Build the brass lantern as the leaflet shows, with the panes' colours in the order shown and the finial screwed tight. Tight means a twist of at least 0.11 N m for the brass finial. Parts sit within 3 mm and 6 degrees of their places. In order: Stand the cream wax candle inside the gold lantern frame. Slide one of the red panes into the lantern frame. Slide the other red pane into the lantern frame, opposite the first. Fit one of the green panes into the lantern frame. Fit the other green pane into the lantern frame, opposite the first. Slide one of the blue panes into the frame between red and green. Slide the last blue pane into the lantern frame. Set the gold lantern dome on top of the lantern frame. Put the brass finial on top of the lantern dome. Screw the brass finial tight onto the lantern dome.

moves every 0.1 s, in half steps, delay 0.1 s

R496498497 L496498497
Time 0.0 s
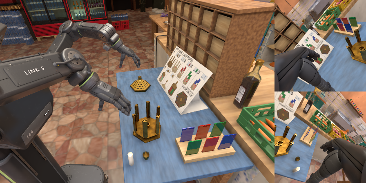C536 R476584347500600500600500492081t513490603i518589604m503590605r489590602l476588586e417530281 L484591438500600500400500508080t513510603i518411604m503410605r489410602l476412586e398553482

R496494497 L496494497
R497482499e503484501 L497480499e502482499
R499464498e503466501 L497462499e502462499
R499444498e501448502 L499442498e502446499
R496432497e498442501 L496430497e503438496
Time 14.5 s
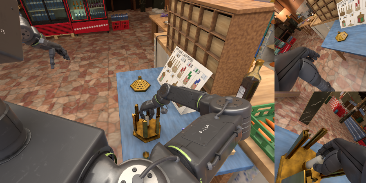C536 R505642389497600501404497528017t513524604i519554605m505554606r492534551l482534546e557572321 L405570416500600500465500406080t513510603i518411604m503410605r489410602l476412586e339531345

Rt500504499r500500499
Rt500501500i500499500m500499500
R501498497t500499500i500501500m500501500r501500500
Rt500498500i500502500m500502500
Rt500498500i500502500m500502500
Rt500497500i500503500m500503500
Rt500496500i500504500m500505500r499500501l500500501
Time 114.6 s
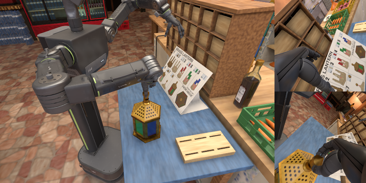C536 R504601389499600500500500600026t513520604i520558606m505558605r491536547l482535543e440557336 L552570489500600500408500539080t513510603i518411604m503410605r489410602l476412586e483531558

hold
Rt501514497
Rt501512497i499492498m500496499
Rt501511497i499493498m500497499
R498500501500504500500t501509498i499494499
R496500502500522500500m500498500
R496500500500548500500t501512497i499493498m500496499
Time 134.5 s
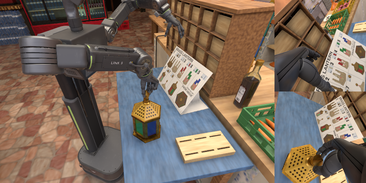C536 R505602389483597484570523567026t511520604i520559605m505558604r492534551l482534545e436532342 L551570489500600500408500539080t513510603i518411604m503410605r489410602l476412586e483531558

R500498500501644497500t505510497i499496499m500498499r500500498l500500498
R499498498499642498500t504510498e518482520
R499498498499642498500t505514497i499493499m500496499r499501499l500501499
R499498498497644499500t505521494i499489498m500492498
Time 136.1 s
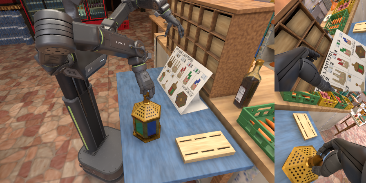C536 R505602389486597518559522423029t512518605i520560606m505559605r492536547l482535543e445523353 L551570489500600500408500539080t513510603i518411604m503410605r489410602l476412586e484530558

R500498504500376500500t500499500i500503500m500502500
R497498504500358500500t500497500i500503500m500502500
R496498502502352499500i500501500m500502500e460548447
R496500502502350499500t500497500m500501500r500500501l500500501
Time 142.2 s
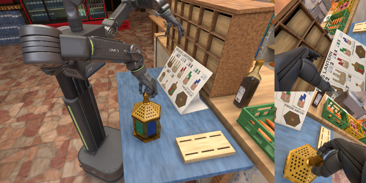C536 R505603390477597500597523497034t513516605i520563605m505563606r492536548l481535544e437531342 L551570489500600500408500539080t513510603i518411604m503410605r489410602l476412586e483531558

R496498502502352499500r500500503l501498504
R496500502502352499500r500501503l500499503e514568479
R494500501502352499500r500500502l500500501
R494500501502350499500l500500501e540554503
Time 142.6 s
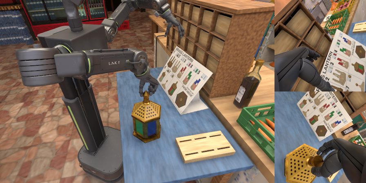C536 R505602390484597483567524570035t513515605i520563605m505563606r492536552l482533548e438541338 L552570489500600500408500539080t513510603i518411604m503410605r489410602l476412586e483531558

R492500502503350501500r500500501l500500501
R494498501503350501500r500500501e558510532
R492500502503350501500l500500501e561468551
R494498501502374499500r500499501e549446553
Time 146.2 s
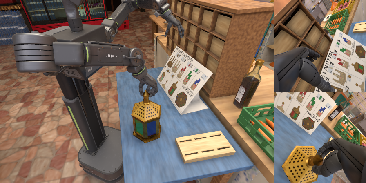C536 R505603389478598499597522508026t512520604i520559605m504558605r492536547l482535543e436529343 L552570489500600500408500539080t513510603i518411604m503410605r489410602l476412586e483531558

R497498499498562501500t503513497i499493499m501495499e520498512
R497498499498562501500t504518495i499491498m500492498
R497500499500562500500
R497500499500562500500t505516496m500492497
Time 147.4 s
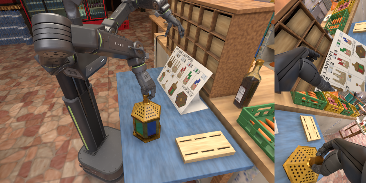C536 R505603390486597517564522426024t515522604i520556605m506561605r492536547l482535543e444523352 L552570489500600500408500539080t513510603i518411604m503410605r489410602l476412586e483530558

R494500497500520500500t501515496i498494499m499488497
R495498498500496500500t501516495i499493498m499487496
Ri499494498
hold
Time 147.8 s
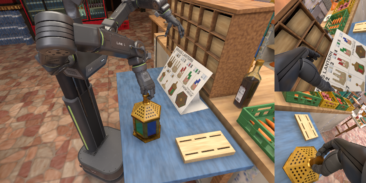C536 R505602390487598518559522423024t514522604i520556605m505561605r492536547l482535543e445523352 L552570489500600500408500539080t513510603i518411604m503410605r489410602l476412586e483530558

hold
hold
Rt500509498i499497499m500493498
Rt500501500i500499500m500499500
R495498498t500499500i500501500m500501500
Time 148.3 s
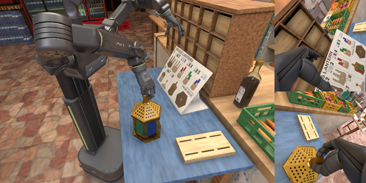C536 R505602389486598517562522424026t514521604i520557605m505561605r492536547l482535543e445523352 L552570489500600500408500539080t513510603i518411604m503410605r489410602l476412586e483530558

Rt500499500i500501500m500501500
R496498497t500498500i500502500m500502500
Rt500498500i500502500m500502500
Rt500496500i500503500m500503500
Rt500497500m500501500
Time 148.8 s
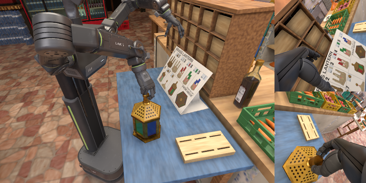C536 R505602389486598517562522424031t514518604i521560605m505564605r492536547l482535543e445523352 L552570489500600500408500539080t513510603i518411604m503410605r489410602l476412586e483530558

Ri500502500m500499500
R497500499500490500500t499499500m500498500r500498502l500499501
R495502498500476500500r500498505l500498504
R493502499500446500500i499501500r500499504l500499503
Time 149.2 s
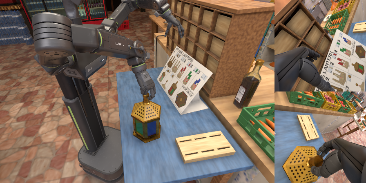C536 R505602389486598517563522426034t514516604i521562605m505564605r492534548l482535543e444524351 L552570489500600500408500539080t513510603i518411604m503410605r489410602l476412586e483530558

R496502500500408500500t499500500l500499502e466520462
R496500502500378500500r500500502l501499504
R496500502502360499500
R496498502502354499500r500500502e465548453
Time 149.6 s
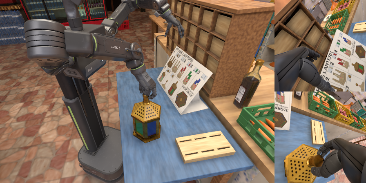C536 R504603389478597508591523466035t513516604i520563605m505563605r492534552l482533548e439528345 L551570489500600500408500539080t513510603i518411604m503410605r489410602l476412586e483530558

R498498501502352499500r500500502
R499498503501378497500
R499498503503422496500
Rr500500501
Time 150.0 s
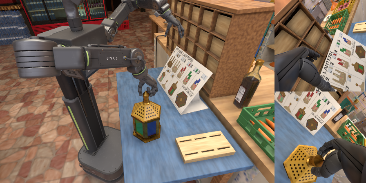C536 R504603389479597491589523539035t513516604i520563605m505563605r492534555l482532550e436536339 L552570489500600500408500539080t513510603i518411604m503410605r489410602l476412586e484530558

R497498499502488499500
R497498499
hold
hold
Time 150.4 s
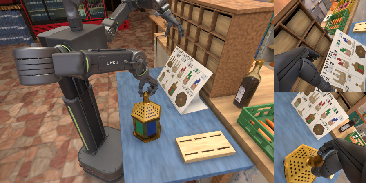C536 R504602389481598489585522548035t513516604i520563605m505563605r492534555l482532550e435537339 L551570489500600500408500539080t513510603i518411604m503410605r489410602l476412586e483530558

R497500499500502500500t500503500i500498500m500498500
R497500499500508500500t500505500i500496500m500495500
R496500497500522500500
R498498496500536500500t500501500i500501500m500501500
R499498498500548500500t501513497i500495499m500495498r500500499l500500499e503474514
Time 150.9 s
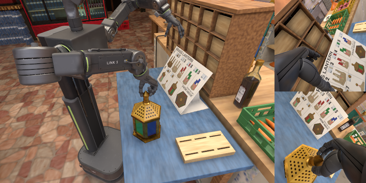C536 R504603389480597491588522542030t513518605i520560605m505560605r492534555l482532550e435536339 L552570489500600500408500539080t513510603i518411604m503410605r489410602l476412586e483530558

R499498498500552500500t502526491i499488497m499488495r500500497l500500498
R499498498500554500500t504533486i498484495m499484493
R497498499500554500500m499484494r500500498l501500498
R499498498498554501500t508532486i498484495m500483494r500500498l501501498
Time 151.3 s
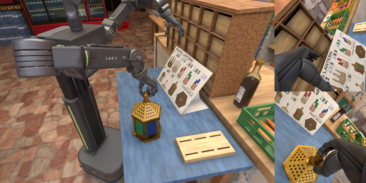C536 R504603389478597497596522515025t509521604i520559605m505560604r492534553l482533548e436532341 L551570489500600500408500539080t513510603i518411604m503410605r489410602l476412586e483530558

R498498496498554501500t509531488i498485496m500484495r500500498
R497500499500490500500t510529488i498486496m500485495r500500498l500500498
Rt511530488r500500498l500500498
Rr500500498
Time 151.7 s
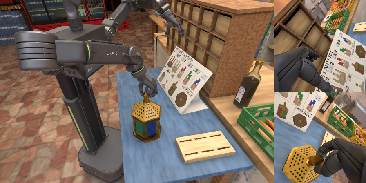C536 R505603389477597500597523500025t509521604i521558605m505559604r492534550l483533546e436531341 L552570489500600500408500539080t513510603i518411604m503410605r489410602l476412586e484530558

Ri497486496r500501498l500501498
hold
Rt505521493i498490497m500491497
R496498502t501505499i500498499m500498499r500499501l500499501
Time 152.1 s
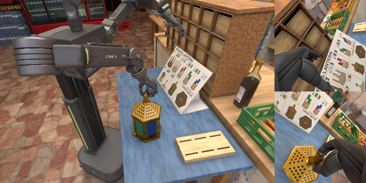C536 R505603389478598499597522509025t512521604i521558605m505559604r492534548l482534543e436532341 L551570489500600500408500539080t513510603i518411604m503410605r489410602l476412586e483531558

Rt500499500i501500500m500501500
Rt500499500i500501500m500501500
Rt501498500i500502500m500501500
Rt501498500i500502500m500502500
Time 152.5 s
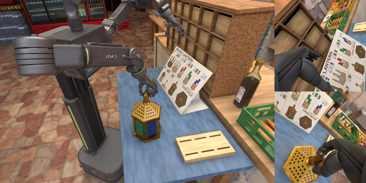C536 R504603389478597499597522509030t511518604i521561605m505561605r492533549l482533544e436532341 L552570489500600500408500539080t513510603i518411604m503410605r489410602l476412586e483531558

Rt501494500i500505500m500505500r500500501l500500501
R497498499t501496500i499503500m501506500r500500503l500500503
Rt500499500i499500500m500502500
R500498500500488500500t500501500i499499500m500498500l501499502
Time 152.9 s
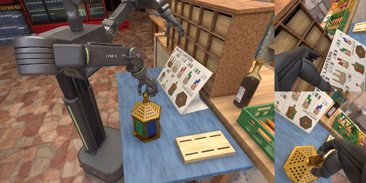C536 R504602389477597499597523509039t512514604i521564605m505567605r492533552l482533547e436532341 L551570489500600500408500539080t513510603i518411604m503410605r489410602l476412586e483531558

R499500503499472498500r500500502l501499502e502504499
R499500503499446498500l500500501
R497500504499420498500r500500502l500500501
R496498502500400500500l500500501
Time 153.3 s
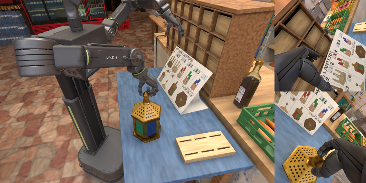C536 R505602390479597493592522532036t512515604i520563605m505564605r492533554l482532549e435534340 L552570489500600500408500539080t513510603i518411604m503410605r489410602l476412586e483530558

R496498502500390500500l500500501
R495500503500388500500r500501501e518548491
R495500503500388500500l500501501
R495500503502412499500
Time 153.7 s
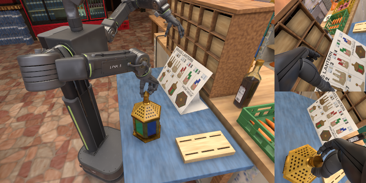C536 R505603390487597481556523579036t512515604i520563605m505564605r492534555l482532550e438542338 L552570489500600500408500539080t513510603i518411604m503410605r489410602l476412586e483531558

R496498502502446499500
hold
hold
hold
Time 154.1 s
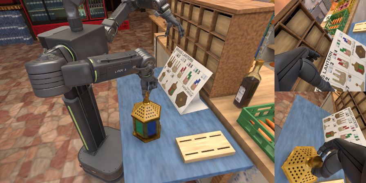C536 R505602390492597479536522590036t512515604i520563605m505564605r492534555l482533550e440545338 L551570489500600500408500539080t513510603i518411604m503410605r489410602l476412586e483531558

hold
R497500499500502500500t500504500i500497500m500497500
R499500498500506500500t500505500i500496500m500496500
R499500498500520500500t501500500
R499498498500536500500t500501500m500499501e491482500
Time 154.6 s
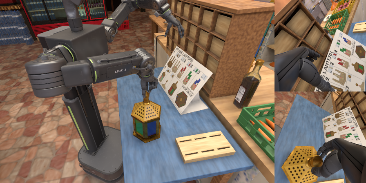C536 R505603390491597480539522589031t512516605i520560605m505560605r492534555l482533550e439544338 L551570489500600500408500539080t513510603i518411604m503410605r489410602l476412586e483531558

R497498499500548500500t501509499i499498500m500498500l500500499
R497498499500554500500t502522494i499492498m500492497r499500498l500500498
R498498501500554500500t504533488i498487496m500487494
R500498500500554500500t505533486i498485495m500486494r500500498l501500498
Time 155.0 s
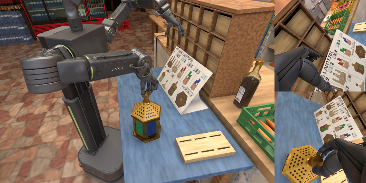C536 R504603389485597483562523575026t510520604i520558604m505559604r491534554l482533549e437541338 L551570489500600500408500539080t513510603i518411604m503410605r489410602l476412586e483530558

R500498500499554498500t507534486i498484495m499484494r500500498l501501498
R500498500499554498500t508532487r500500498e496472509
R498500501500500500500t510529490i498487497m499487496r500500498l500500498
Rt513529490i498489497r500500498l500500498
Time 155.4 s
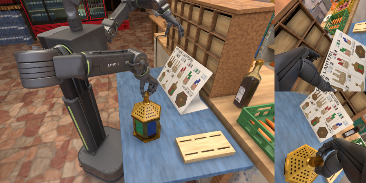C536 R504602390482597487579523557024t505521604i520556604m505559604r492534552l482534546e436538338 L551570489500600500408500539080t513510603i518411604m503410605r489410602l476412586e484530558

Rt514529489m500486495r500500498
Ri498488496r500500498l500500498
hold
Rt511529490m499488496r500500498
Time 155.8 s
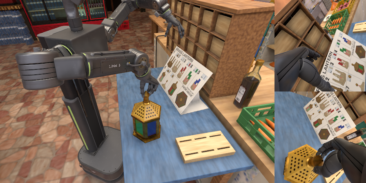C536 R505602389483597486573522565025t508520604i521556605m505558604r492534549l482534544e436539338 L551570489500600500408500539080t513510603i518411604m503410605r489410602l476412586e484530558

Rt506514497i499494499m500494498r500500499
R498498501t500499500i500501500m501500500r500500501l500500501
Rm501501500
Rt501499500i500502500m500502500
Rt501499500i500502500m500502500
Rt501498500i500503500m500503500
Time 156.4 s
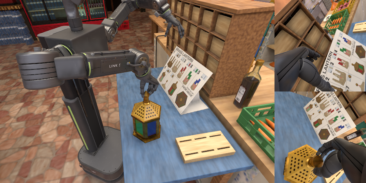C536 R505602389482597486573523565031t508517604i521559605m505560605r492534550l482534545e436539338 L552570489500600500408500539080t513510603i518411604m503410605r489410602l476412586e483530558

Rt502495500i500505500m500504500r500500502l500500501
Rt503497500i499504500l500499503
R497498499500496500500t503500500i499502500m500500501
R497500499499482498500r500500502l501500503
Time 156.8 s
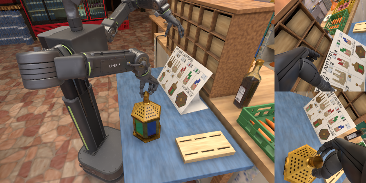C536 R505602390483597485573523565038t511513604i520563605m505564605r492534552l482533547e436539338 L552570489500600500408500539080t513510603i518411604m503410605r489410602l476412586e483530558

R497502499499462498500m500499500
R496502500499428498500t501501500r500500502
R496500500500400500500r500500502l500500501
R494500501500380500500e540538510
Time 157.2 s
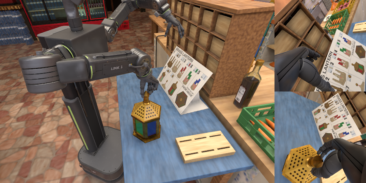C536 R505603389489597480548523585036t512515604i520563605m505563605r492534554l482533549e439543338 L551570489500600500408500539080t513510603i518411604m503410605r489410602l476412586e483530558

R494500501500380500500r500500502
R495500503502414499500r500500501
R496498502500452500500
hold
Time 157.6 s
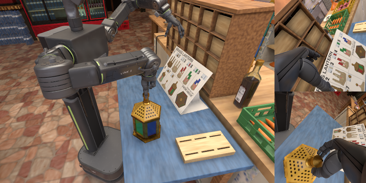C536 R505603390501597477498523597036t512515604i520563605m505563605r492534555l482533550e444548340 L552570489500600500408500539080t513510603i518411604m503410605r489410602l476412586e483530558

R497500499500496500500
hold
R497500499
R497498499500502500500t500505500i500496500m500496500
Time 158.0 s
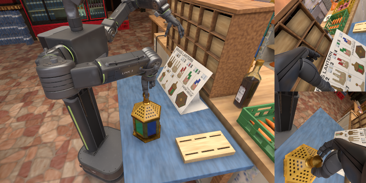C536 R505603390501597477496523597036t512515604i520563605m505563605r492534555l482533550e444548340 L551570489500600500408500539080t513510603i518411604m503410605r489410602l476412586e483530558

R497498499500504500500
R497498499500514500500t500499500i500496500m500496500
R497500499500530500500t501504499i500499500m500499500
R498500501500544500500t502516496i499495499m500495498r500500498l500500499
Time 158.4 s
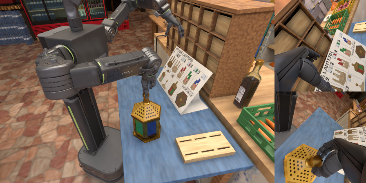C536 R505603389499597477502523597031t512516604i520559605m505559605r492534555l482533550e443547339 L552570489500600500408500539080t513510603i518411604m503410605r489410602l476412586e483530558

R498500501500552500500t503529491i499488497m499489496l500500498e483486493
R498498501500554500500t504534487i498485495m499486494r500500497
R498498501499554498500l501500498
R498498501499554498500t508533487i498485495m500484494r500500498l501501498
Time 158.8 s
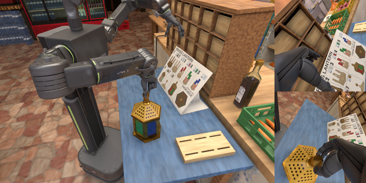C536 R504603389492597478530523592025t507520604i520557604m505558604r492534552l482533547e440545338 L551570489500600500408500539080t513510603i518411604m503410605r489410602l476412586e483530558

R500498500499554498500t510531488i498486496m500485495r500500498e483478498
R502498499500548500500t513526491i498490497m500488496r500500498l500500498
R497500499500494500500t514520495i498494499m499491498r500500498l500500498
R496500500t516520495r500500498
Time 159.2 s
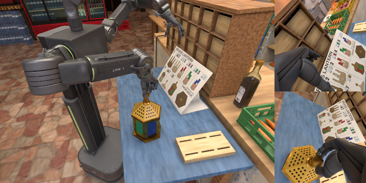C536 R505603389488597481551523583024t505520603i521556605m506557605r492534550l482534545e438543338 L552570489500600500408500539080t513510603i518411604m503410605r489410602l476412586e483530558

R494500501500476500500i497492498r500501498l500500498
Rt514521494l500501499
hold
Rt511517496i499493498m500494498
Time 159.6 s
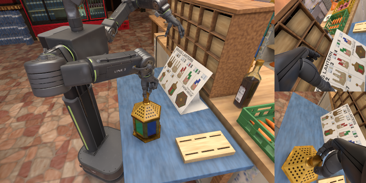C536 R505602389490597480542523588025t508519604i520557605m505557605r492534548l482535543e439544338 L552570489500600500408500539080t513510603i518411604m503410605r489410602l476412586e483531558

Rt504507499i500497499m500497499
Rt500499500i500501500m500501500l500499500
Rm500501500
R496498500t501499500i500502500m500502500
Rt501498500i500503500m500502500
